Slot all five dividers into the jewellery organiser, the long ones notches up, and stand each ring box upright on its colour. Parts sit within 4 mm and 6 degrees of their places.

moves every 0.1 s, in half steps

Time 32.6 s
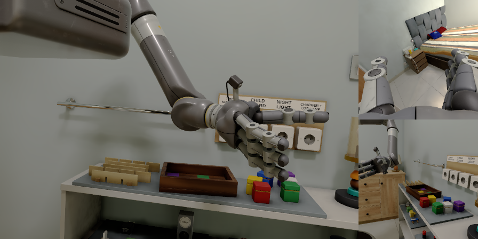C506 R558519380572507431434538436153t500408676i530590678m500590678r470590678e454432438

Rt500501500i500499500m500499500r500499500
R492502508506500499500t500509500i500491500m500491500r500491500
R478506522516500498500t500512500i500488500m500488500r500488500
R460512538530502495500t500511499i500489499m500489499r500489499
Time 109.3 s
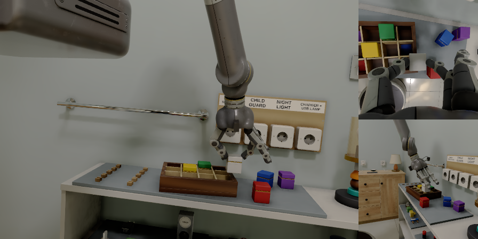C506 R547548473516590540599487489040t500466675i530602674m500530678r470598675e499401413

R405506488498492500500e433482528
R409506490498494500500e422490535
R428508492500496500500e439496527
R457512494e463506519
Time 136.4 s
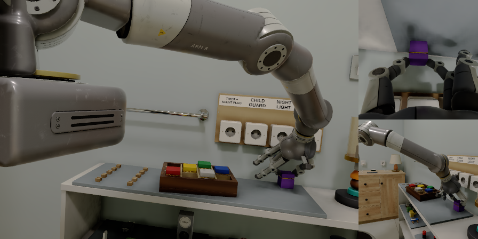C506 R603565497505580560400502506040t500467675i530606672m500530678r470606671e538475387

R497470497512500489500
R496466499512500489500i500501499r500501499
R495454497512500489500
R488442493512500489500
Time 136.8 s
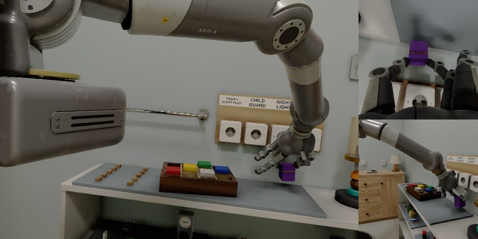C506 R603557497512573567401510507040t500467675i530606672m500530678r470601675e541465378

R462442480510498491500
R437454468507498494500
R414470457
R400484450497498503500
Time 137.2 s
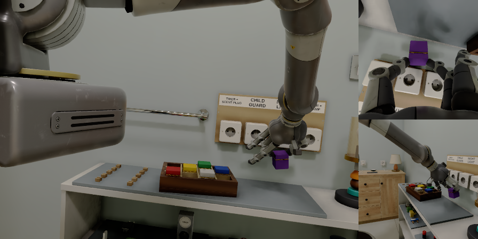C506 R590547490516569571401515507040t500467675i530603673m500530678r470603674e541448366

R392494450493498506500
R392500451494498508500
R388502459494496508500
R387502465492496508500
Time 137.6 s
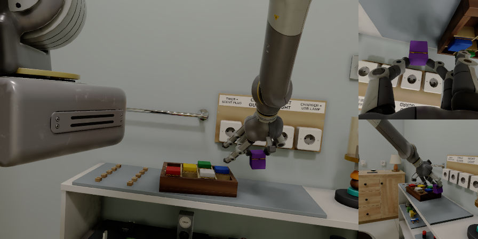C506 R567546480512572568401511506040t500467675i530603673m500530678r470603674e535431362

R384500478492496508500
R381500491494498508500
R381502508493498506500
R382500522491496506500
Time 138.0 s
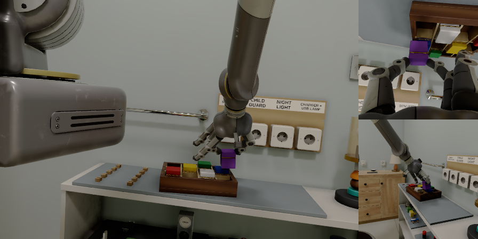C506 R541546477508576565400507504040t500467675i530603673m500530678r470603673e525419368

R388500539491498506500
R395500551493498506500
R400500563493498506500
R404502564493498506500
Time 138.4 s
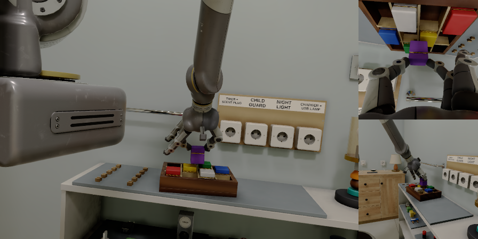C506 R517547487503579561400503502040t500467675i530603673m500530678r470603673e511413385

R413508557495498505500
R427516546e454508556
R455522529498500500500e473514541
R477524516
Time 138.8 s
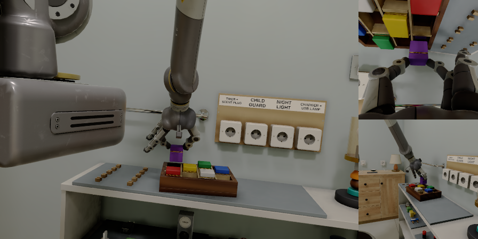C506 R502550497501581559400500501040t500467675i530603673m500530678r470603673e501414398

R491514506
hold
hold
hold
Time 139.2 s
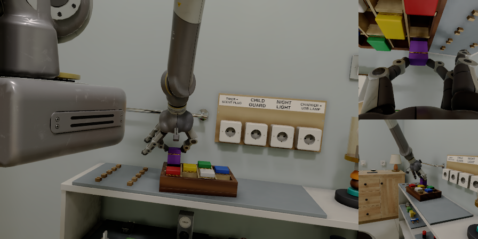C506 R501552498501581559400500501040t500467675i530603673m500530678r470603673e500416400

hold
hold
hold
R500508500
R500518502499500502500
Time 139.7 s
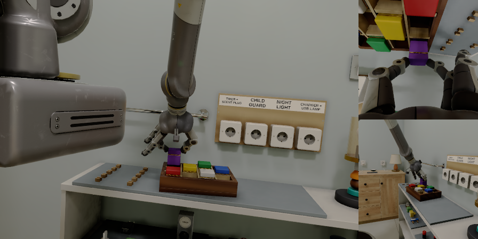C506 R500553498501581559400500501040t500467675i530603673m500530678r470603673e501416400

R502524501
R502526500
R500528498
R500528500
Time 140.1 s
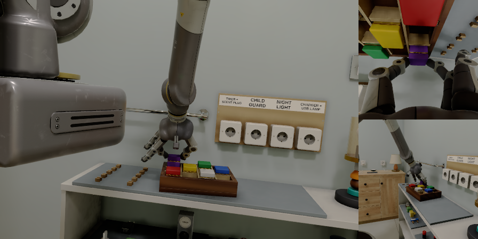C506 R501559498500581558400499501040t500467675i530603673m500530678r470603673e503420402

R500524500
R500518500t500510498i500503498m500484496r500504498
R500512500t500503499i500501499m500495499r500501499
Rt500499500i500501500m500501500r500501500
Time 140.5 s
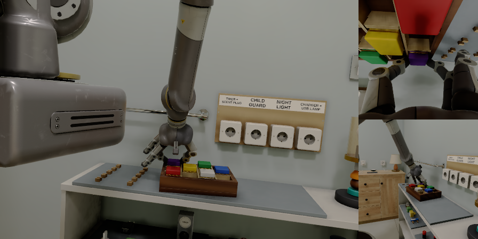C506 R501563499500581558400499501041t500466676i530601674m500531678r470604673e504424404

R500502500t500498500m500502500r500499501
Rt500497500m500503500
Rt500496500m500504500
Rt500495500i500511493m500505500r500510494
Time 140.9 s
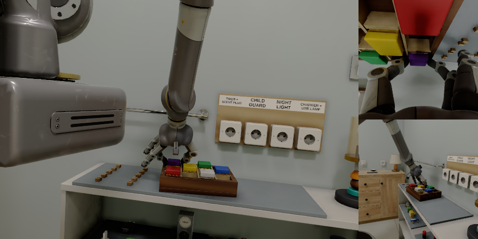C506 R501563499500581558400499501048t500463676i530604673m500534678r470604673e505424404

Rt500497500i500513491m500505500r500511492
R500498500i500515489m500503500r500516488
R500486500i500510492m500501500r500512491
R500472498i500509493r500510492
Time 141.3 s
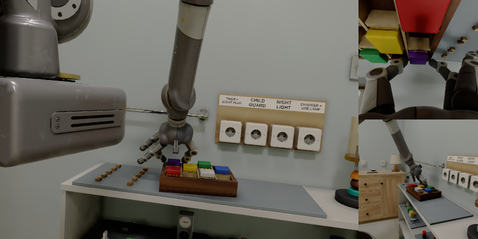C506 R501561499500581558400499501054t500461676i530618663m500538678r470620661e504423404

R499462494500500498500i500508493r500506495
R497460486497500497500i500505496r500503497
R489456463492502494500i500504497
R481450439492504492500t500495500m500504500
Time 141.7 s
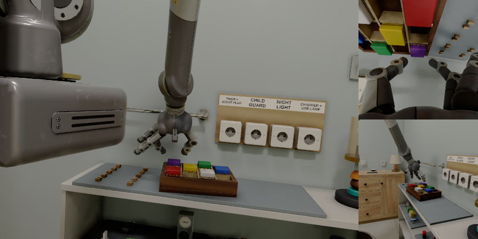C506 R499552493504583556400503502054t500461676i530624658m500538678r470622660e497414400

R475450411491504488500t500487500m500512500r500504496
R473458393489504486500t500482500m500517500
R471464388487504489500
R471470388487504489500t500490500
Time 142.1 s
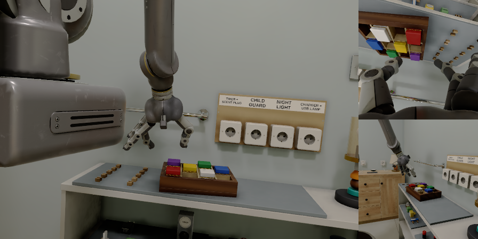C506 R493543470512586549401512504085t500446676i530624657m500553678r470622660e479397391

R475474395489504488500e413450455
R477476409489504488500e422462457
R484482432490504492500m500501500e438474465
R489490453493502496500
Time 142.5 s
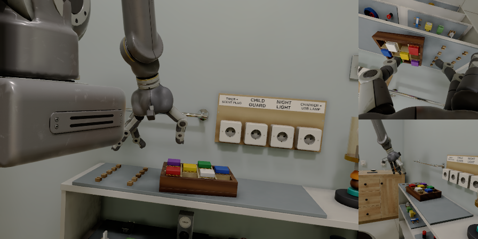C506 R489538452520588544402519505089t500443676i530624657m500555678r470622660e464389381

R495496477
hold
R502502500
hold
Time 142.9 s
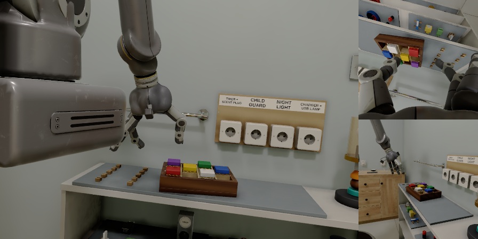C506 R489538450520588542402520505089t500443676i530624657m500555678r470622660e461388380

hold
hold
hold
hold
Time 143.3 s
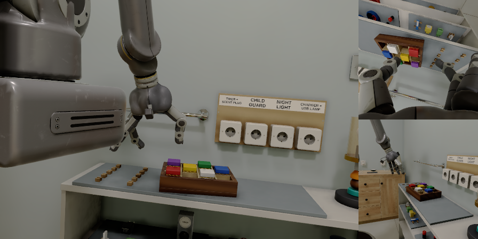C506 R489538450520588542402520505089t500443676i530624657m500555678r470622660e461388380

hold
hold
hold
hold
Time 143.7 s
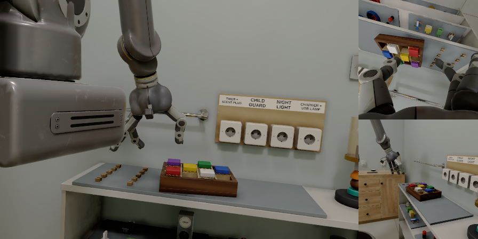C506 R489538450520588542402520505089t500443676i530624657m500555678r470622660e461388380

done
